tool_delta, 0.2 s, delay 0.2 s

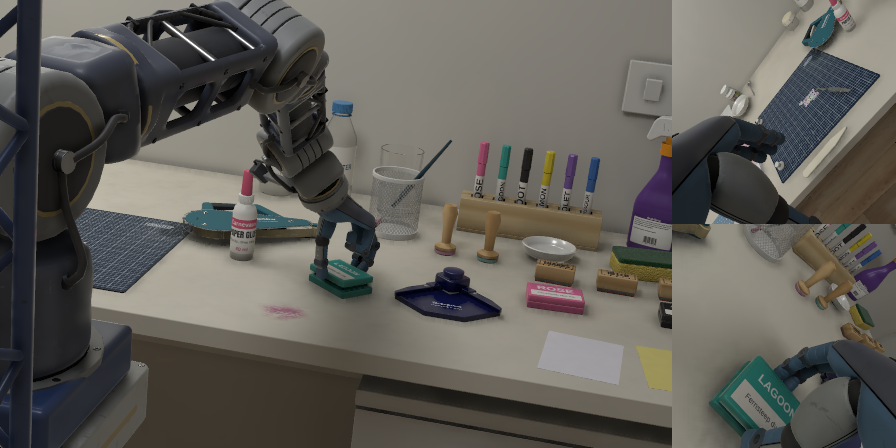R 59 503 1421, 1 100 0, 78 -1 62, 48, tips 13 9 105, 20 70 106, 5 69 105, -9 36 48. L -434 298 1176, 0 100 0, -19 0 -98, 81, tips 13 10 103, 18 -89 104, 3 -89 105, -11 -90 102. Camera 531, 3 30 95, 99 -10 0

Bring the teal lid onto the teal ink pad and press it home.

R500500507500500500485t500511499i500495500m500493499r500499501 L500500500500500500500
